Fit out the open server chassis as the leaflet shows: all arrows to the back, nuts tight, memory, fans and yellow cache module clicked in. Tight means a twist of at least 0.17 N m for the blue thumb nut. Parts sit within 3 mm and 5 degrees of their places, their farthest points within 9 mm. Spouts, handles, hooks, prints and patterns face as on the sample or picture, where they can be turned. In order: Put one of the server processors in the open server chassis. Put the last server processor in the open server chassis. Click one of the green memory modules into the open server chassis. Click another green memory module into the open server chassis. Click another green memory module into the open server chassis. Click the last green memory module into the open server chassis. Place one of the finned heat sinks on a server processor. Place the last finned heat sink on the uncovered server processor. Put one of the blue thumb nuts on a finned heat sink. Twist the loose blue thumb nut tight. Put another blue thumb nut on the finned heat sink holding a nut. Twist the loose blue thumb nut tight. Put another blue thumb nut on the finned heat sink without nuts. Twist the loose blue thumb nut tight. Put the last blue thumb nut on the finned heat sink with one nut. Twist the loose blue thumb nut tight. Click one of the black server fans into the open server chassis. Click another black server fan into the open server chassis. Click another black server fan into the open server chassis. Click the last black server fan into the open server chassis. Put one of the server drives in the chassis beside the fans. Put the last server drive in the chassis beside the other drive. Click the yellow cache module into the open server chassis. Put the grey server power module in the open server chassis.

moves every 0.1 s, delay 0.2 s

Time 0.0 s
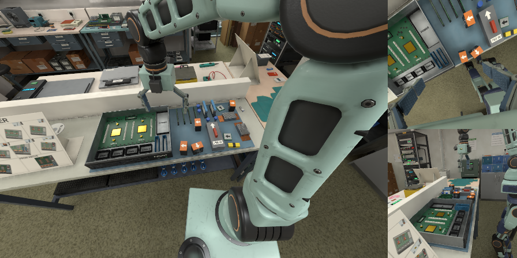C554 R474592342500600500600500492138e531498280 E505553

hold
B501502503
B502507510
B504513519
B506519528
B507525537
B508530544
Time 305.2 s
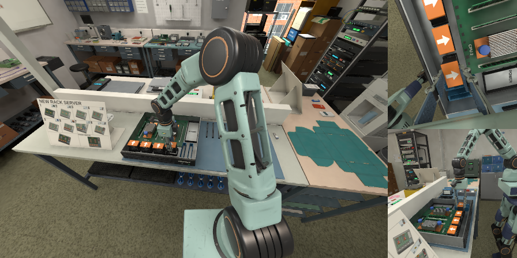C547 R469648358500600500513501599036e518520315 E499547

R501513501
R500513500
R500514500
R500517500
R500519500
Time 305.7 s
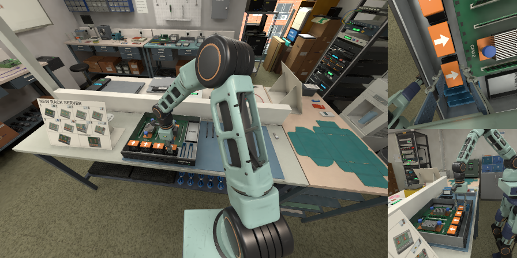C547 R469654359500600499513501599036e516523318 E499547

R500520500
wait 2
R500517500
R500513500
R500508500
R500503500
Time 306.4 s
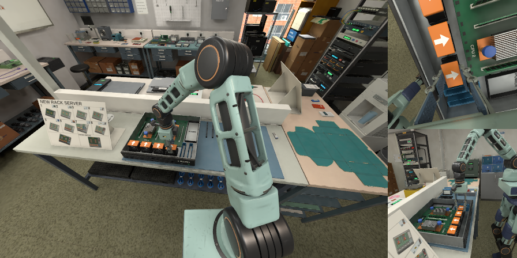C547 R468653359500600499513501599036e516523319 E499547

R500500500
R500498500
hold
hold
R500498500500500500510
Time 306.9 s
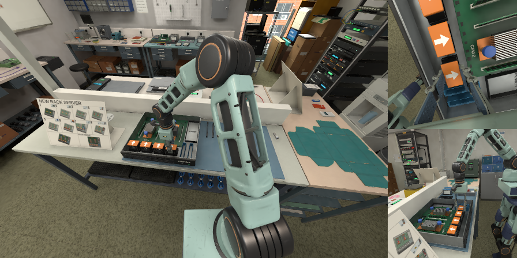C547 R469653358500600499513501599036e517522317 E499547

R500498500500500500509
hold
hold
R500497500
R500491500
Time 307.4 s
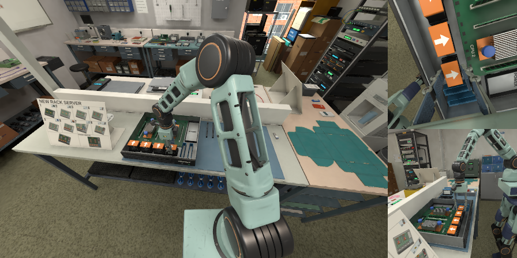C547 R469653358500600499513501599046e517522317 E499547

R503483501
R507477503500502500500
R517476506500506500485
R529481510500510500500
R539486514500515500500
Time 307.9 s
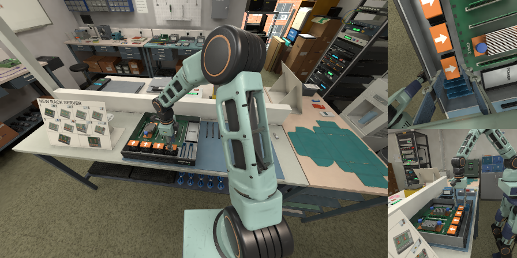C547 R471645359500600500516500599046e519519314 E499547

R545490517500517500500
R548494517500518500500
R548498517500519500500
R548499518500519499500
R547499518500518499500
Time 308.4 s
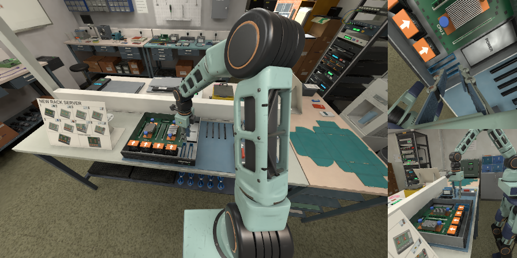C547 R494639367499600500544500590031e529514309 E499547

R547500518500518500500
R548501517500519500500
R548500518500519500500
R548500517500519499500
R548500517500519499500
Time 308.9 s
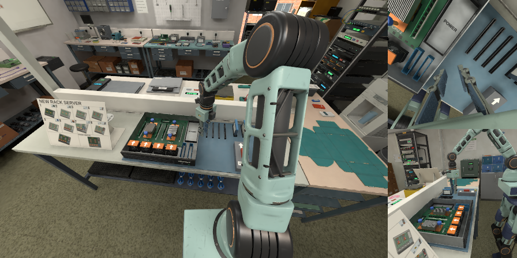C547 R520638376499600500572501569031e538514310 E499547

R547500518500518500500
R548500518500518500500
R548501517500518499500
R547500517501519499500
R547500517501519500500e519512509
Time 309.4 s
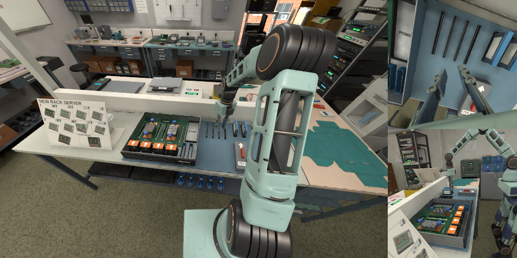C547 R546638386499600499592501540031e546518313 E499547

R549500518500519500500
R548501518500518499500
R545502517500518499500
R544502516501517499500
R540504514501514500500
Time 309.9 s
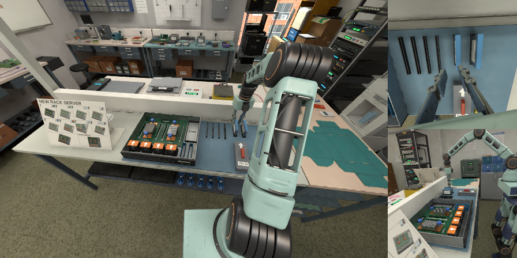C547 R572639395499600499600501506031e555526319 E499547

R532506512501509500500
R522507508500505499500
R513506505
R505504502
R502502501
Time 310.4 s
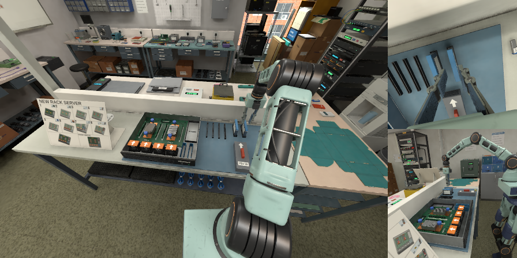C547 R589641401499600499599501486031e563536325 E499547

hold
hold
hold
R499506500
R499512499
R500519499
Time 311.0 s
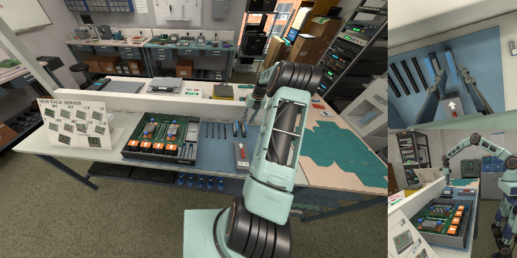C547 R590642401500600500599500486031e563537326 E499547

R500521500
R500518500
R500511500
R500506500
hold
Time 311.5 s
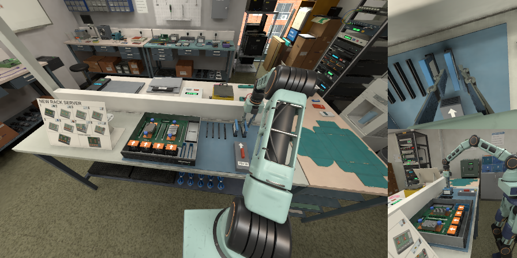C547 R590651401500600500599500487031e564541328 E499547

hold
R500500500501500500469
R500500500
hold
hold
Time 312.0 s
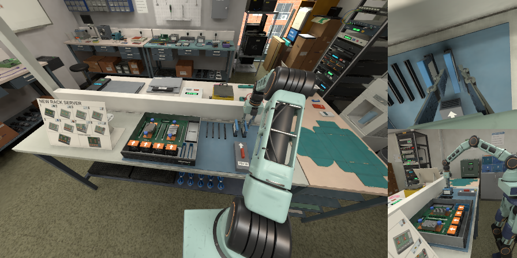C547 R590653401500600500599500487028e564541328 E499547

hold
hold
R500499500
R500494500
R499486500
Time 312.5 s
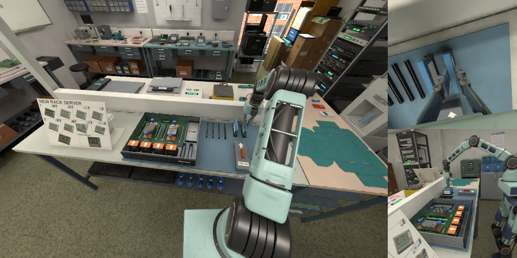C547 R590653401500600500599500487014e564541328 E499547

R496474499
R492466497
R487464494
R482467492
R476472490
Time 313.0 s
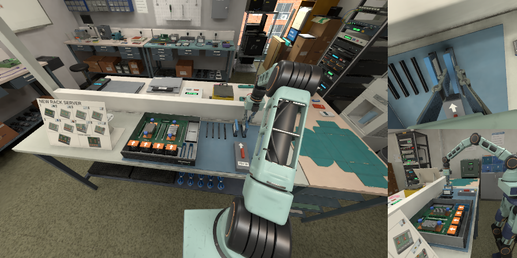C547 R588643401500600501599500487014e562536325 E499547

R471477488
R466482486499500501500
R461486483
R455491481
R453495480
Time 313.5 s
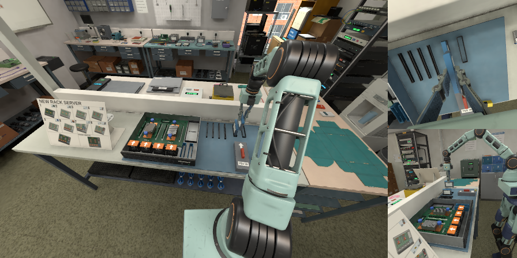C547 R575629395500600500599500487014e555523317 E499547

R452497480
R452499480
R451499479
R451499479
R451499479
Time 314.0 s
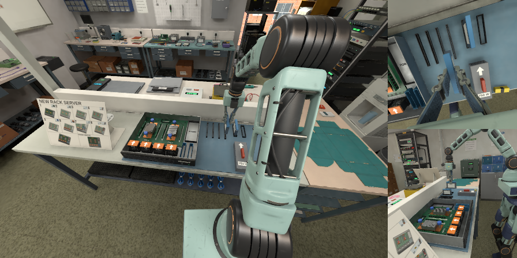C547 R549627384500600500599500487014e543514308 E499547

R451500480
R451500480
R452499479
R451500479
R452502480
